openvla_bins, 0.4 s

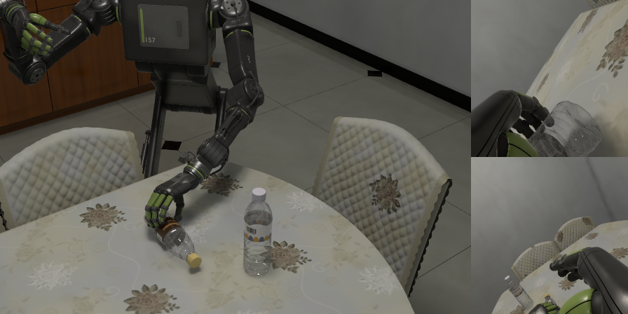R -459 -310 1714, 92 40 4, -14 42 -90, 96, tips 15 -12 123, 21 106 124, 4 106 125, -13 107 122, -28 104 102. L -184 169 1695, -16 99 3, 78 11 62, 55, tips 16 -12 124, 21 -83 125, 4 -83 125, -13 -81 122, -28 -80 109. Camera 1079, 1 -85 -53

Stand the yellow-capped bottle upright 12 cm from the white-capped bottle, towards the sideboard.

128 128 128 128 128 128 255 128 128 128 128 128 128 128 128 128 128 128 128 128 128 128 128 114 127 128 125 126 105 128 128 128 128 128 128 128 128 128 128 129 128 128 129 128
